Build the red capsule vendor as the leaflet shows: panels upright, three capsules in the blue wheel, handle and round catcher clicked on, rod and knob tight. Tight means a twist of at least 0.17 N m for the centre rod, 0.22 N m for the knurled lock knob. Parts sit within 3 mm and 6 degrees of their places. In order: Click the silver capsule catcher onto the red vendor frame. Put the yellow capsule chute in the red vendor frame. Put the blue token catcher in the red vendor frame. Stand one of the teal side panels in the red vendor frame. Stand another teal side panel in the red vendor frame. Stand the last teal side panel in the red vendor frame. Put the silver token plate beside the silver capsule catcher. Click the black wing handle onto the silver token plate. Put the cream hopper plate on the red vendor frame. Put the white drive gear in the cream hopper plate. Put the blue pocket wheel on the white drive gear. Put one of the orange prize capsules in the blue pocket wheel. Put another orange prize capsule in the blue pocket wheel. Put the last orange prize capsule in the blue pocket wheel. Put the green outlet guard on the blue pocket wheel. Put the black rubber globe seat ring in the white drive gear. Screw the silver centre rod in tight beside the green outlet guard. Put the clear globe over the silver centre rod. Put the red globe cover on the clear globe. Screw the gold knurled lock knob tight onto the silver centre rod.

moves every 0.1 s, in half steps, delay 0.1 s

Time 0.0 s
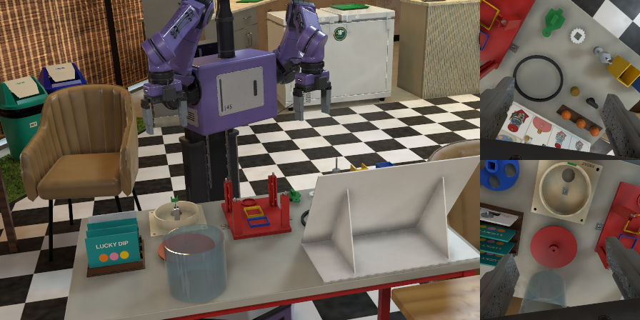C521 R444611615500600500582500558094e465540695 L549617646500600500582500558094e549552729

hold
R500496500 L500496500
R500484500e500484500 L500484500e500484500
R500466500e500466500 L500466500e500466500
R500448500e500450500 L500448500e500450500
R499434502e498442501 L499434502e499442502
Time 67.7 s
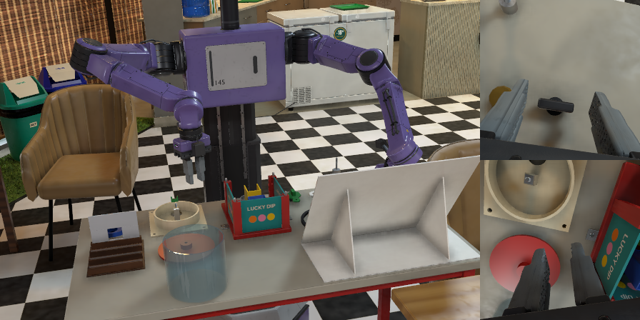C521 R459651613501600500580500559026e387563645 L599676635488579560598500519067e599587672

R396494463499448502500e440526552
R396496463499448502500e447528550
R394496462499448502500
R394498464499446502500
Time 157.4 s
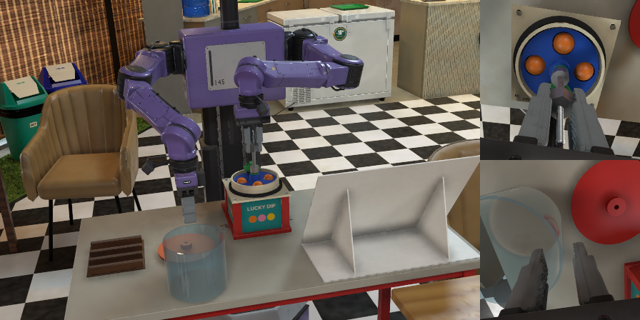C521 R461652557500600500481500598030e422581629 L503631617500600500400500495022e575588659

L500502500500616500500
L500502500500580500500
hold
L500502500500518500500
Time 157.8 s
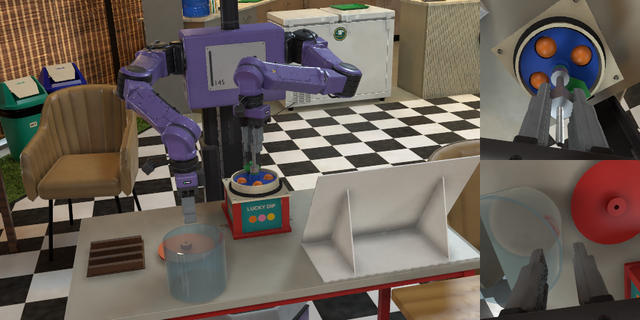C521 R461652557500600500481500598030e422581629 L503631617500600500418500557022e574594659

hold
hold
hold
L502502501500500500514
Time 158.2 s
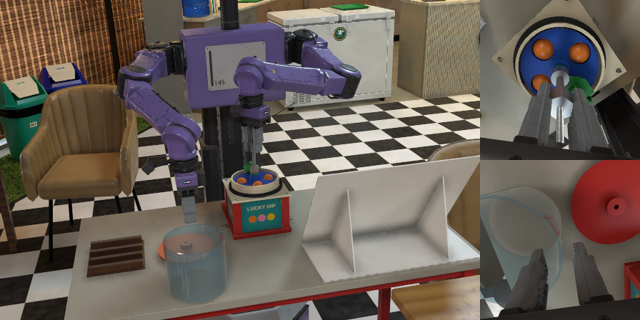C521 R461652557500600500481500598030e422581629 L503631617500600500422500563022e574594659

hold
L500500500
hold
L498498499500494500500
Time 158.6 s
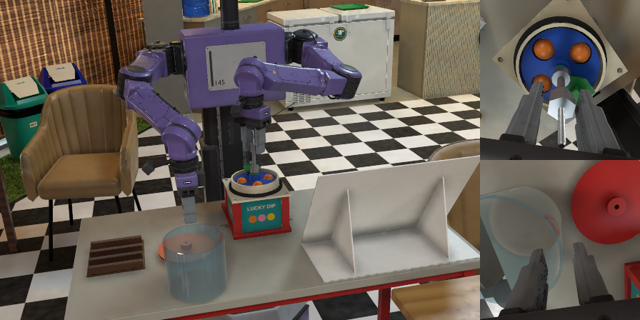C521 R462652556500600500481500598030e422581629 L504631617500600500423500563036e574594659

L500498500500466500500e502498501
L500500500500434500500
L500500500500400500500
L500500500500378500500e513460497
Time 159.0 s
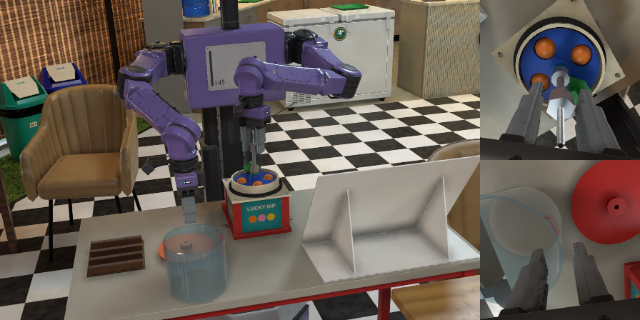C521 R461652557500600500481500598030e422581629 L503631617500600500415500552036e574594659

L500498500498366499500
L500498500500360500500e513458499
L500500500500358500500
L502500501499358502500e505458497
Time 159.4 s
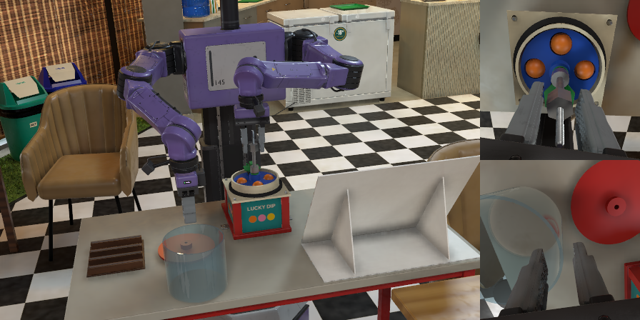C521 R461652557500600500481500598030e422581629 L503631617500600500401500486036e575587658

L502500501500358500500
L499498502500358500500e504458499
L499498502500358500500
L499498502499358502500e498456499
